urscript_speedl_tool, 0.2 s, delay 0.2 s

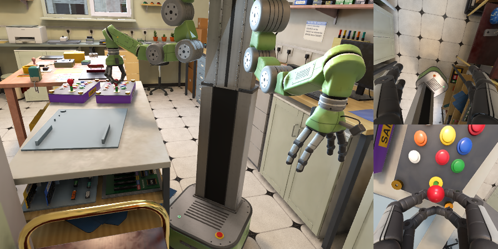R -380 378 1393, 5 100 -6, 84 -1 54, 26, tips 18 -21 145, 18 22 145, -18 4 139, -18 -5 139. L 364 355 589, 0 100 0, -93 0 -37, 126, tips 18 74 147, 18 -74 147, -18 -74 147, -18 74 147. Base. Camera 494, 1 41 91, 100 -3 0

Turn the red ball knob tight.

speedl(in_tool([0.011, -0.037, 0.000, 0.12, 0.02, 2.11]), a=5) # right
rq_move(231) # right
set_thumb([0.000, 0.000, 0.000]) # right
set_index([0.000, 0.000, 0.000]) # right
set_middle([0.000, 0.000, 0.000]) # right
set_ring([0.000, 0.000, 0.000]) # right
speedl(in_tool([0.000, 0.000, 0.000, 0.00, 0.00, 0.00]), a=5) # left
rq_move(0) # left
set_thumb([0.000, 0.000, 0.000]) # left
set_index([0.000, 0.000, 0.000]) # left
set_middle([0.000, 0.000, 0.000]) # left
set_ring([0.000, 0.000, 0.000]) # left
set_base([0.000, 0.000, 0.00])
